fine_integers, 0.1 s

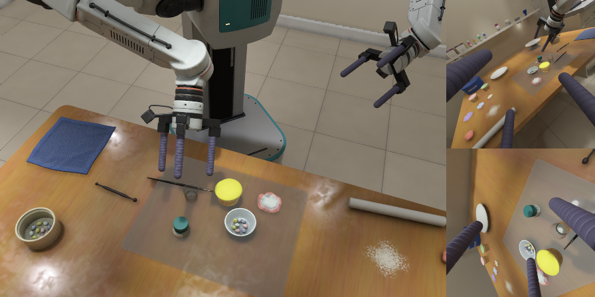R 616 -407 146, 63 -38 -68, -74 -57 -36, 116. L 612 86 237, 28 -96 -7, -94 -26 -24, 116. Camera 1114 -543 815, -59 28 -76, 42 91 1
61556,-40730,14587,24799,-14523,12465,11600,61172,8619,23692,13787,-13152,15399,11600

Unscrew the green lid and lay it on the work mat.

61644,-40798,14440,24844,-14476,12467,11600,61262,8102,23495,13885,-13066,15339,11600
